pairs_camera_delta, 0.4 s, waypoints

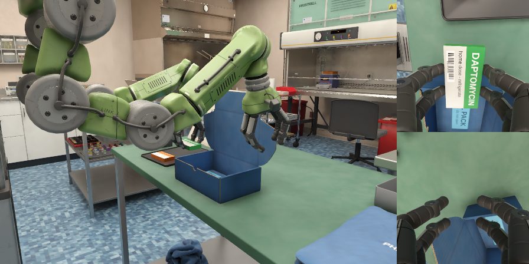R 183 25 802, 24 90 36, -93 32 -16, 39, tips 18 -27 147, 18 28 146, -18 27 147, -18 -28 147. L -38 39 1108, 1 98 22, 80 -14 58, 48, tips 19 32 146, 18 -31 146, -18 -32 146, -18 32 146. Base. Camera 383, -1 -98 -21

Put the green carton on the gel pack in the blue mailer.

R: position x=+0 y=+0 z=-1 rotation rx=+0.1 ry=+0.0 rz=+0.0 grip=+1 thumb thumb_x=+0 thumb_y=+0 thumb_z=+0 index index_x=+0 index_y=+0 index_z=+0 middle middle_x=+0 middle_y=+0 middle_z=+0 ring ring_x=+0 ring_y=-1 ring_z=+0 | L: position x=+80 y=+32 z=-113 rotation rx=-0.4 ry=+2.1 rz=+0.3 grip=-15 thumb thumb_x=+0 thumb_y=-5 thumb_z=-1 index index_x=+0 index_y=+8 index_z=-1 middle middle_x=+0 middle_y=+9 middle_z=-2 ring ring_x=+0 ring_y=-9 ring_z=-2 | base forward=+0 left=+0 turn_left=+0.0
